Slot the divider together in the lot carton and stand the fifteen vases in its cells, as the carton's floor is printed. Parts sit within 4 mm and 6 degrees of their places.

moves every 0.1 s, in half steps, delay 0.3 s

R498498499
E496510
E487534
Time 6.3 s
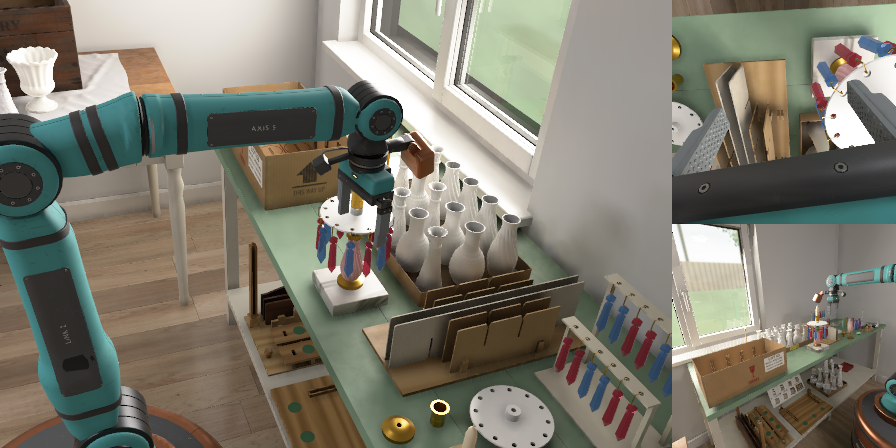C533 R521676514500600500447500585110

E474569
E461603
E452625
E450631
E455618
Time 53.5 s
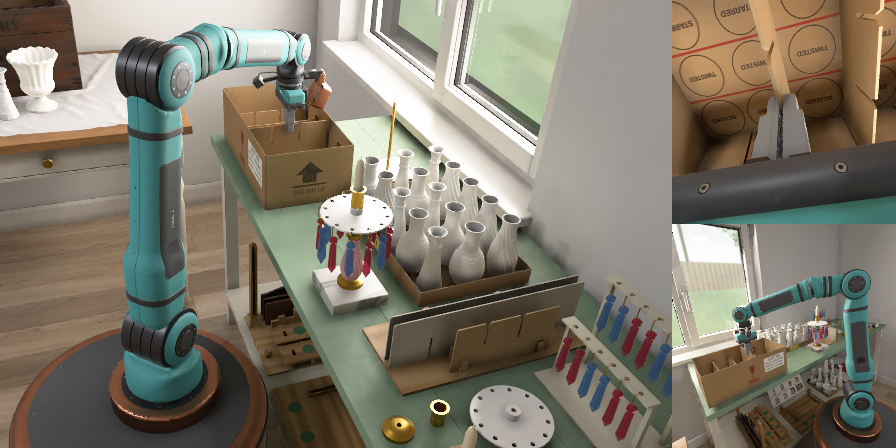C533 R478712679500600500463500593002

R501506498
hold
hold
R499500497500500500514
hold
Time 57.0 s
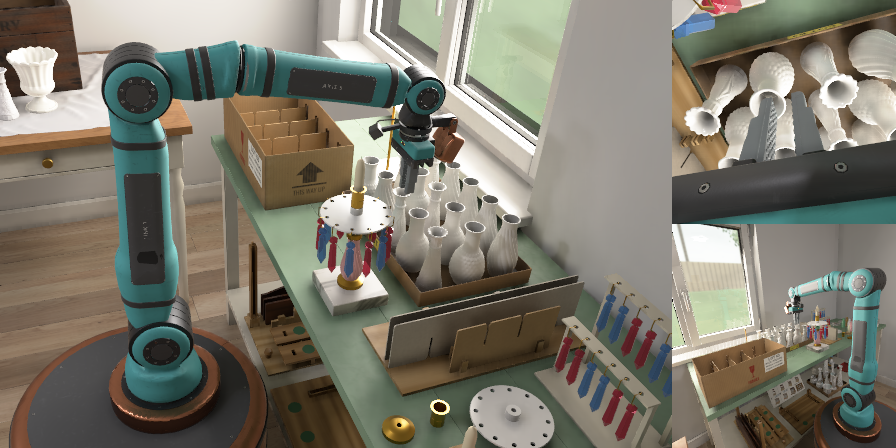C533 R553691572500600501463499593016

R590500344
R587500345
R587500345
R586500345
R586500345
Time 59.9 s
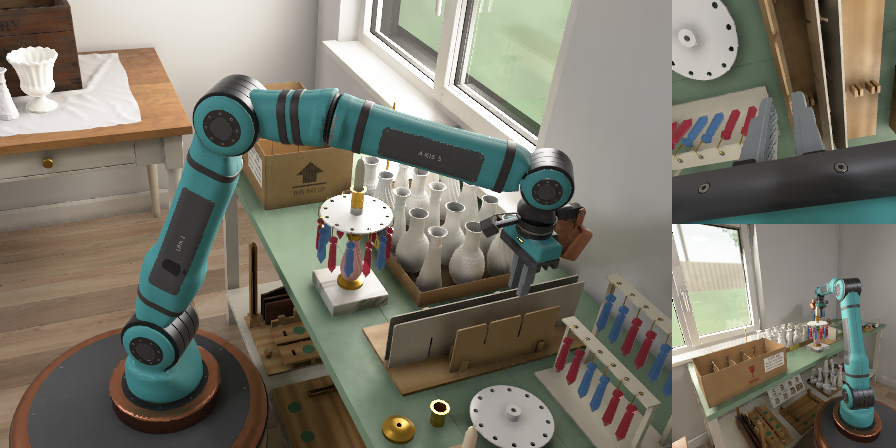C533 R595698499500600500462500593016

R496570500
R496552500
R497530501
hold
hold
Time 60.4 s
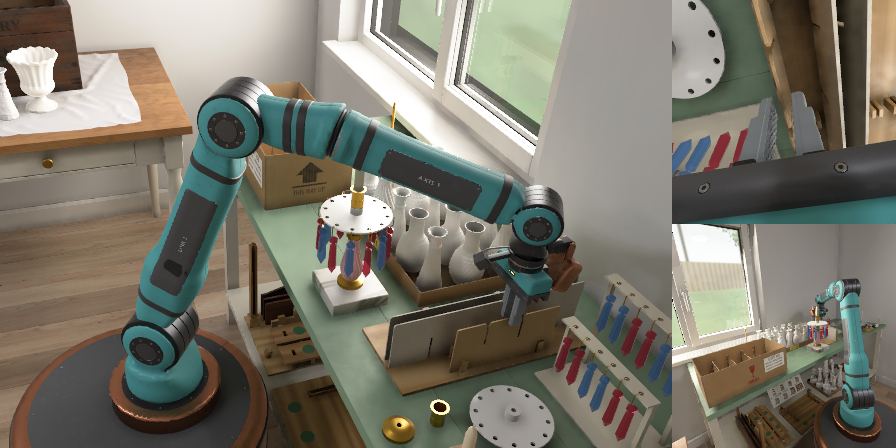C533 R595715499500600500463500593016

hold
R498498499500500500484
hold
hold
hold
R497498501
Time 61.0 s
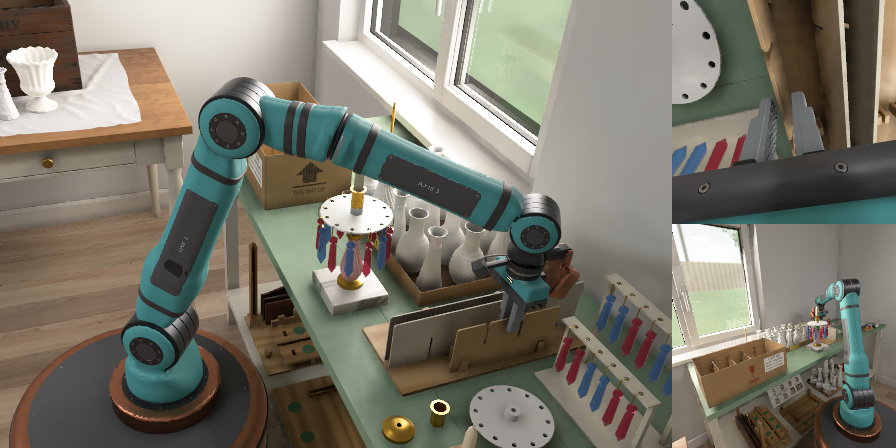C533 R595717499500600500463500593005

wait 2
R497480501
R497460501
R497430501
R497404501
R497374501
R497350503
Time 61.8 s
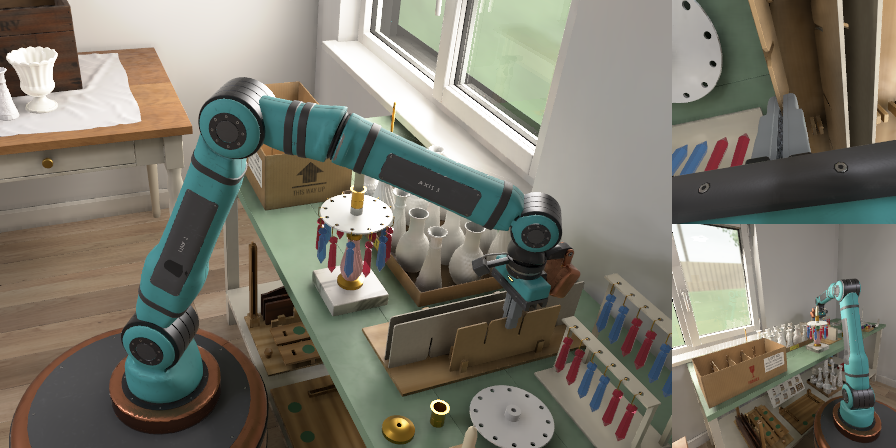C533 R595714499500600500463500593002

R495336513500498500500
R491336533500496500500
R484362571
R478394612500494500500
R474434647
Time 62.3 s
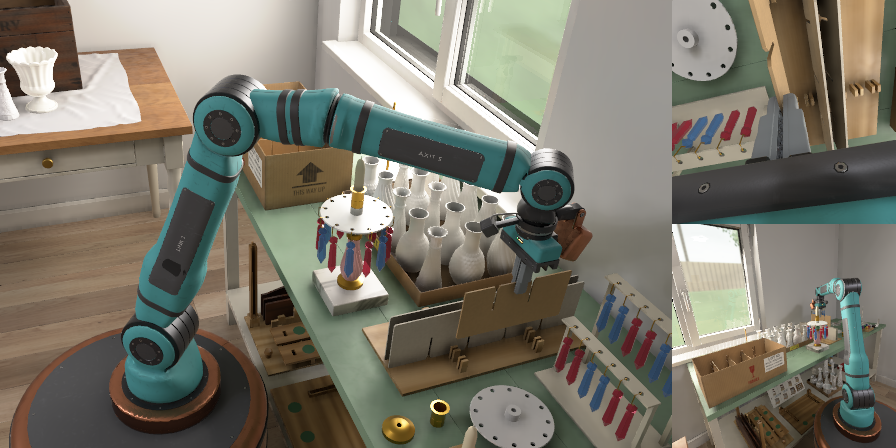C533 R595689499500600500463500593002

R470462665500494500500
R467482671500494500500
R466492673
R460496673502494501500
R454498672
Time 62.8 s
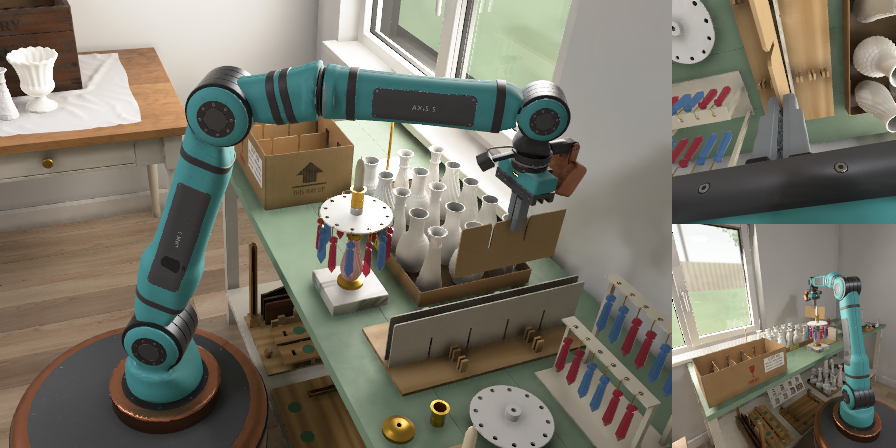C533 R591672523500600499460501591002

R447498670503494499500
R441498669503494499500
R435498666501494498500
R428498663500494500500
R421498660500494500500
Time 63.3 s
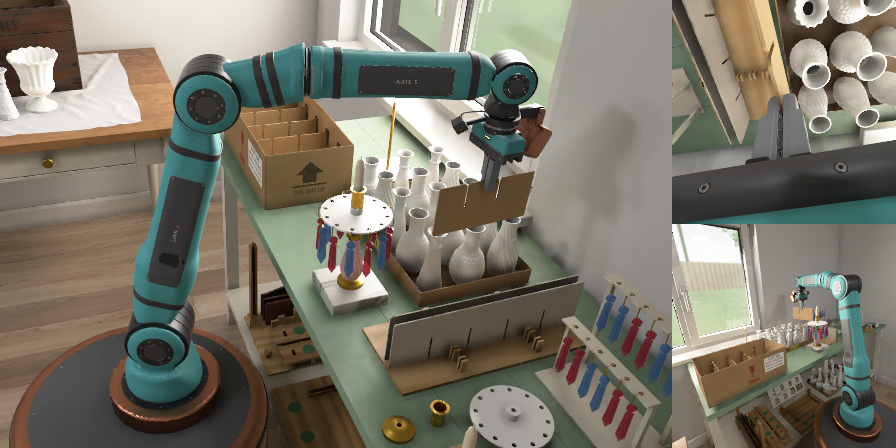C533 R583671556500600499456501590002

R415498656502494501500
R406498652
R400498648502496501500
R392500644502494501500
R385498638
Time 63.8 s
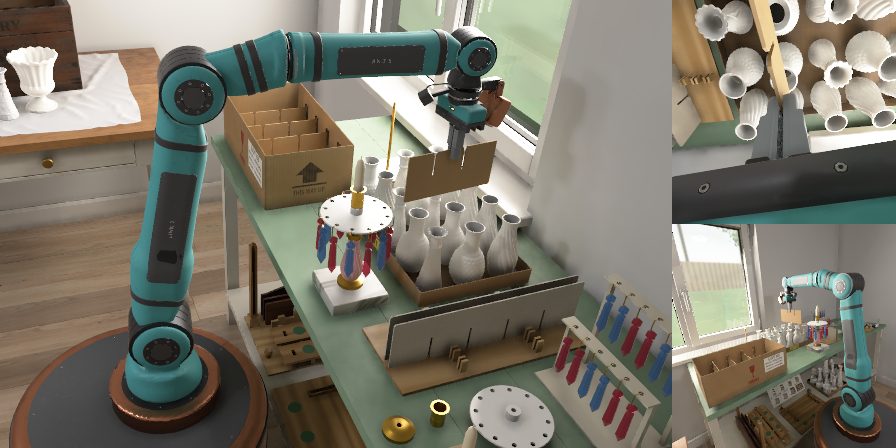C533 R569671588500600499452501588002

R378500631502494501500
R374498626502494501500
R369500621502494501500
R364500615502494501500
R359500609502494501500
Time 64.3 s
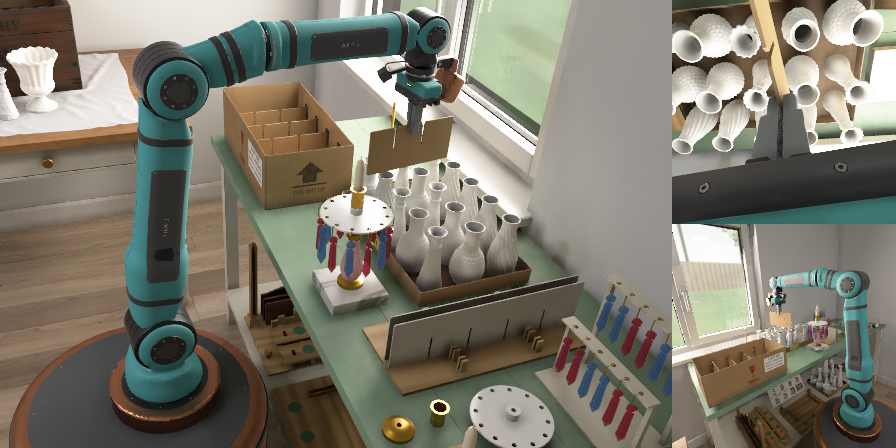C533 R548671615500600499449501586002

R354498603
R351498598502494501500
R350498594
R349500590502494501500
R354502586
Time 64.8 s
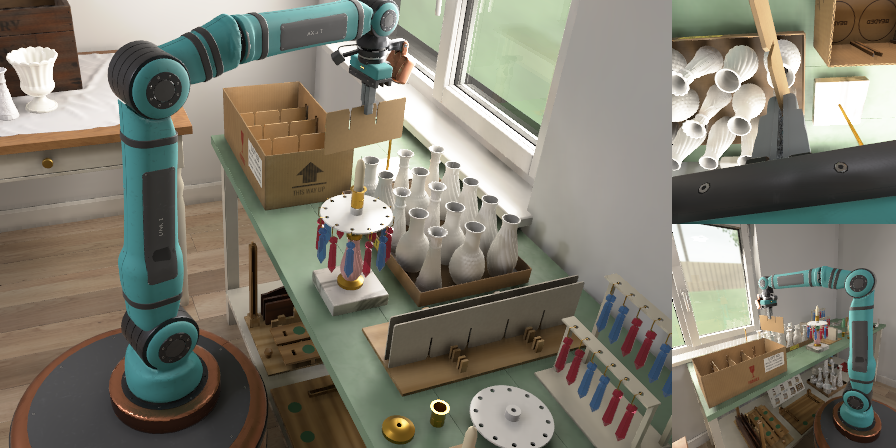C533 R521671638500600499446501584002

R368506575502494501500
R390512563
R424522543
R454528527
R479522512
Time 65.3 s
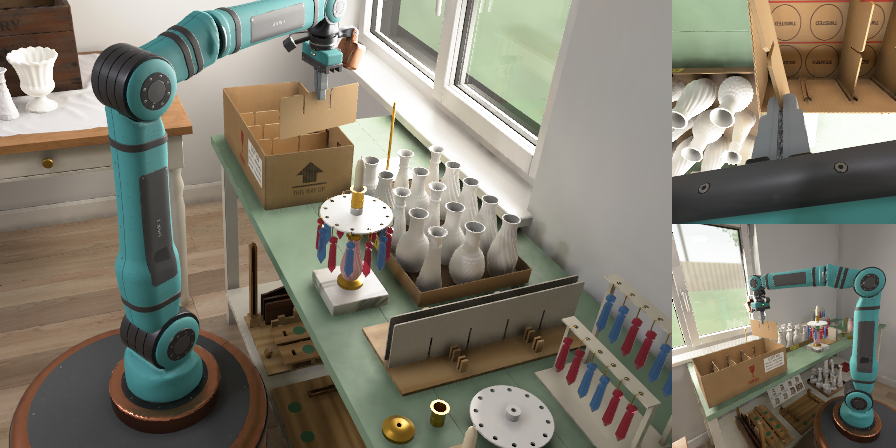C533 R493672655501600500443501582002

R490512503
hold
hold
hold
hold
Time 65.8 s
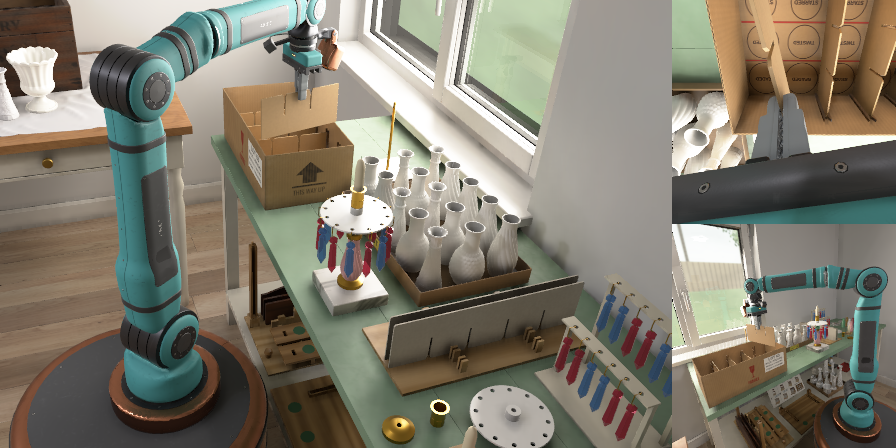C533 R486676659500600500442500582002

hold
hold
R501498496
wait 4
R501512496500506500500
R501528496500512500500
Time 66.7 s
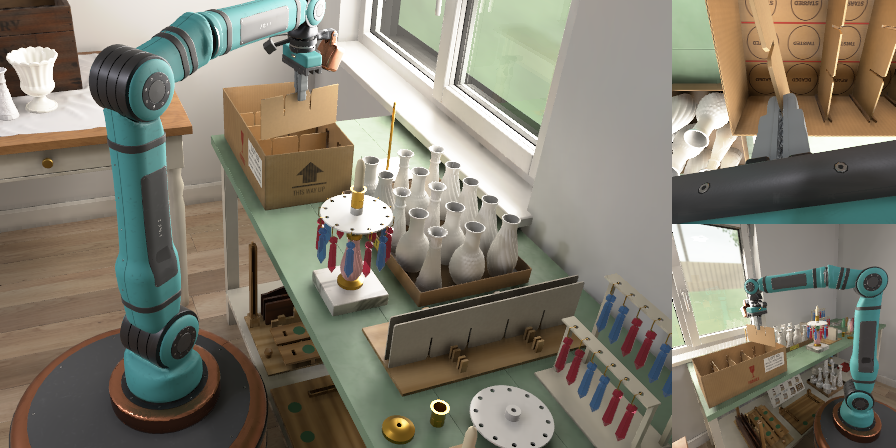C533 R486676659500600500442500582002

R501546496500526500500
R499554497500534500500
R499558497500534500500
R499560497500528500500
R499560497
R499562497
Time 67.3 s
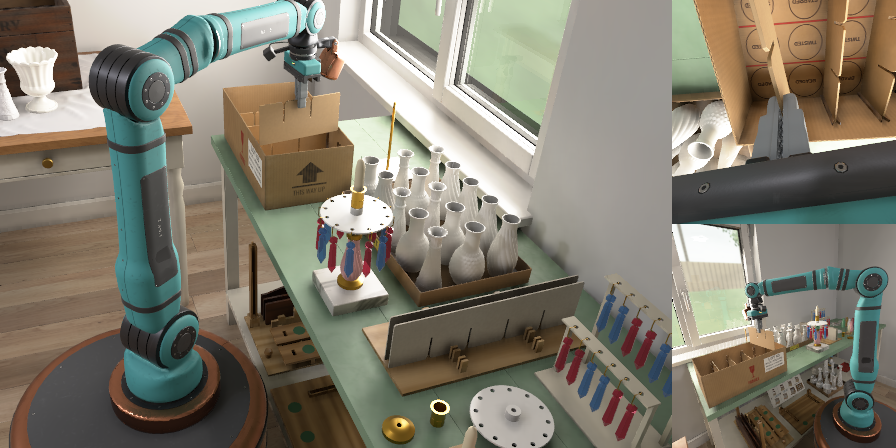C533 R486683659500600500454500589002

R499574497501504498500
R501586498
R499598497
R499602497
R499590497
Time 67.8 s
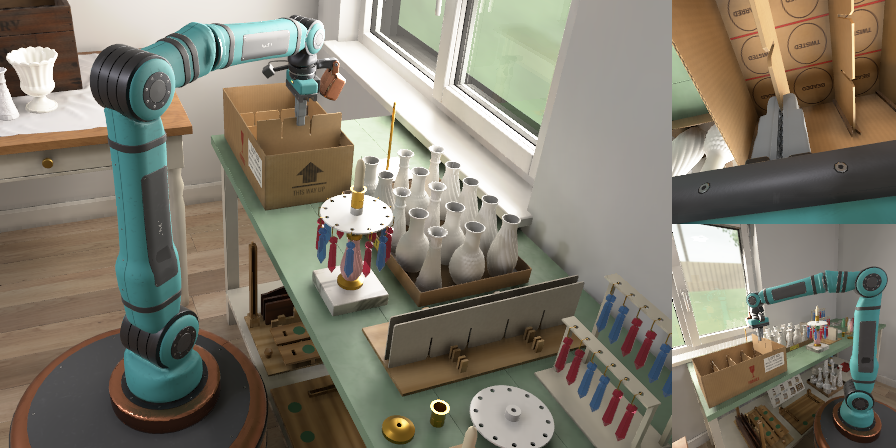C533 R486697659500600500463500593002

R499574497
R499550497
R499534497
R499518497
hold
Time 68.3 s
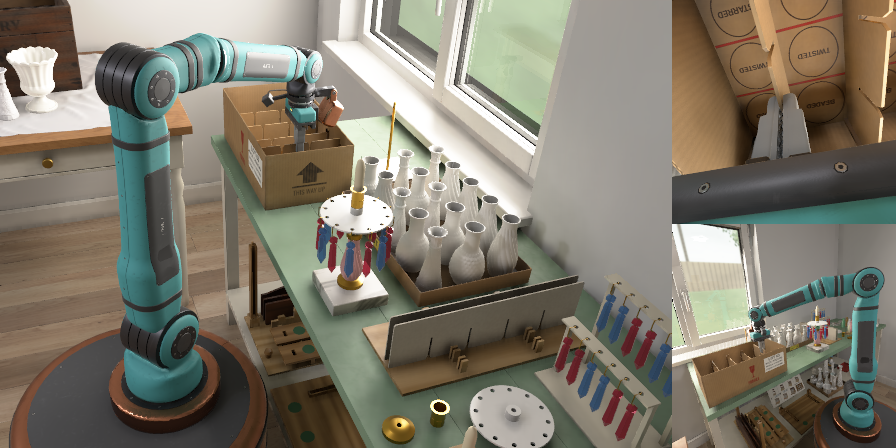C533 R486715659500600500463500593002

hold
hold
R501498498500500500514
hold
hold
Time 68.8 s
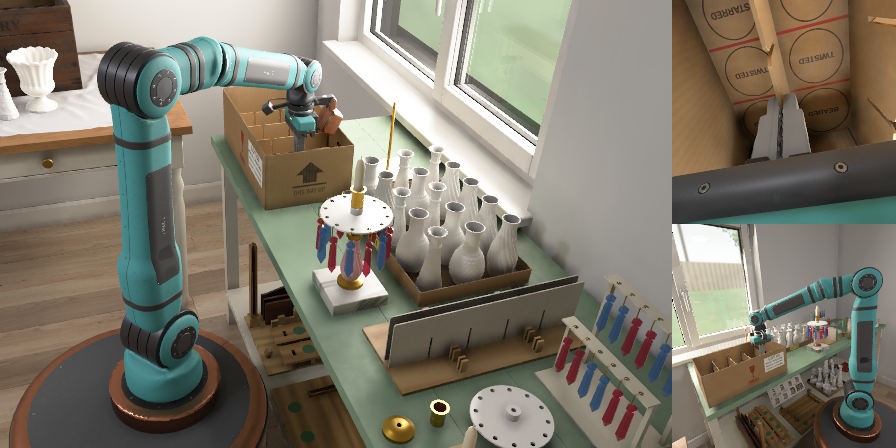C533 R486718659500600500463500593002

R499498497
R499494497
R499480497
R499456497
R498416499
R501380496
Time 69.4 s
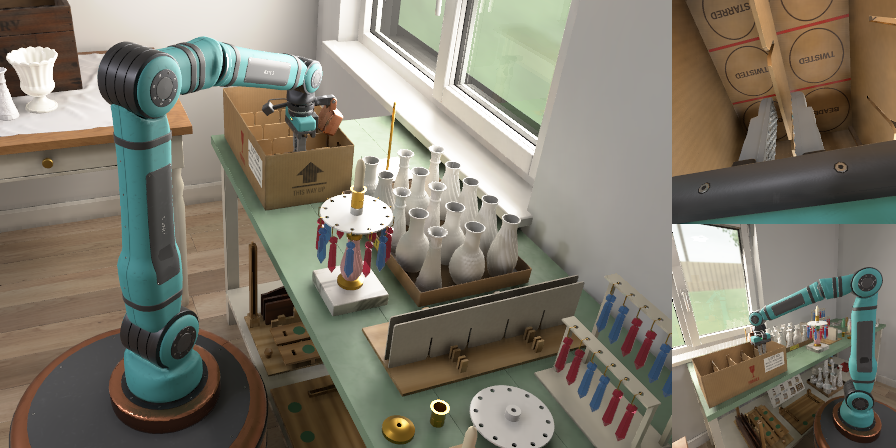C533 R486718659500600500463500593016

R514356482
R531352461
R555380434
R571414414
R572450412
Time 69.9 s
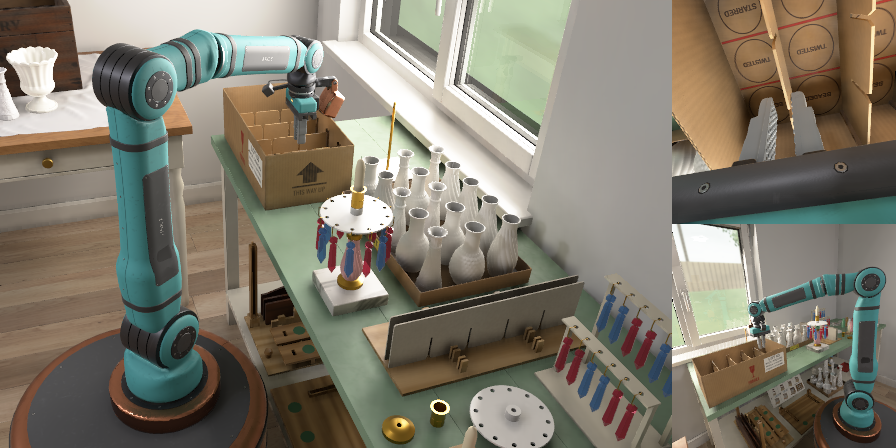C533 R487700658500600500463500593016

R563472422
R545488442
R532496457
R535498456
R546498443
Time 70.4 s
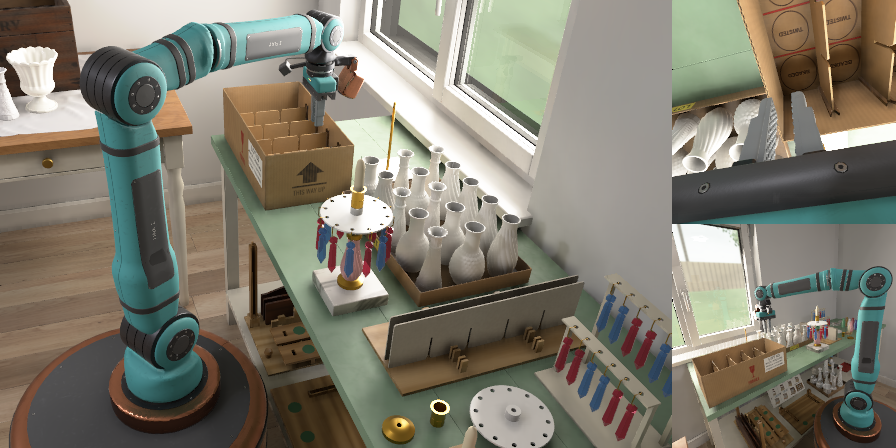C533 R499685643500600500463500593016

R568498415
R587498390
R601498372
R607496362
R608496358
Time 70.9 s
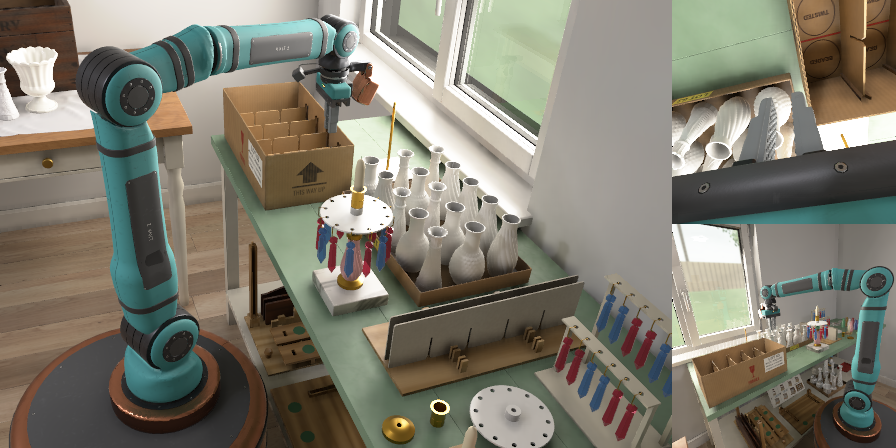C533 R509685632500600500463500593016

R607496355
R606498353
R604498352
R603498350
R603498350
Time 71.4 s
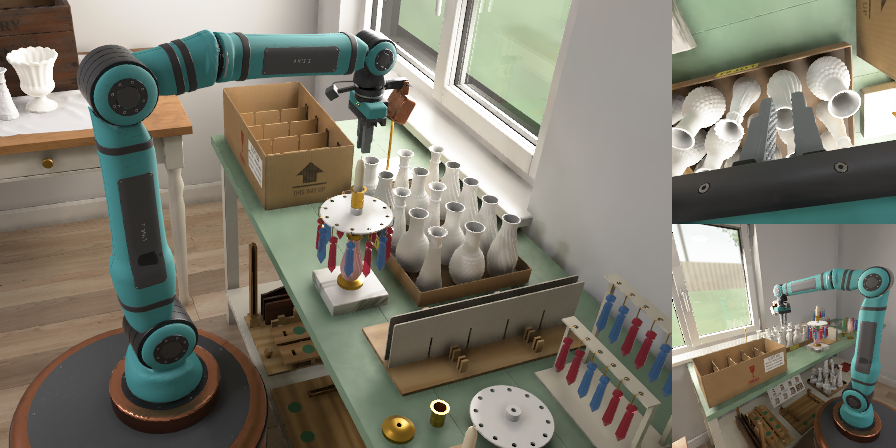C533 R530685606500600501463499593016

R601498349
R599498350
R597500349
R597498347
R596498347498498499500
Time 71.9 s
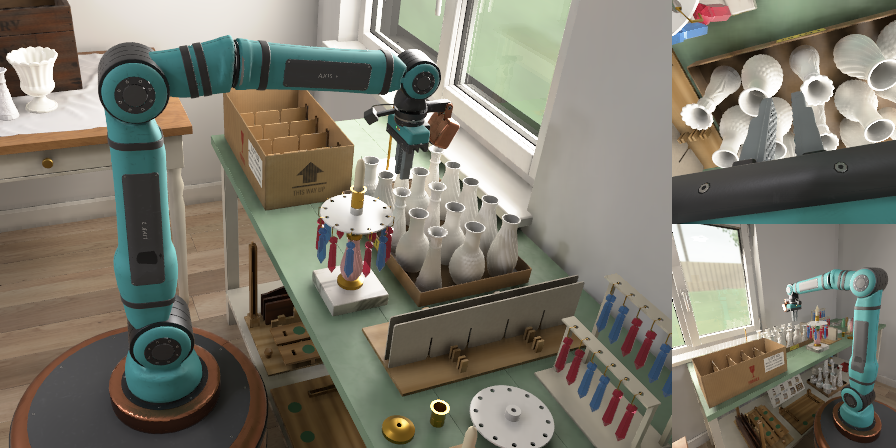C533 R550685577500600501463499593016

R596498347
R591498347
R588498352
R578498368
R566498386
